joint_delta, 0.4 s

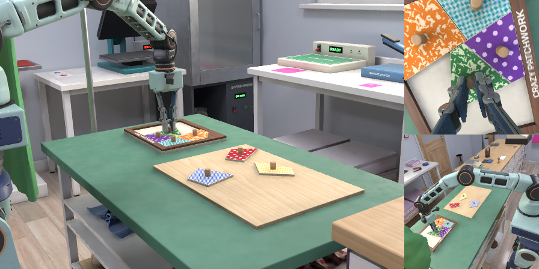R joints -21 71 9 51 -11 58 123, 636 275 42, 0 -1 -100, -100 6 -1, 13. Torso joints 459. Base. Camera -134 -1168 477, 51 82 -28, 84 -54 -4

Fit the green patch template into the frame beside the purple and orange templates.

R501499500503500498500521 B500500500
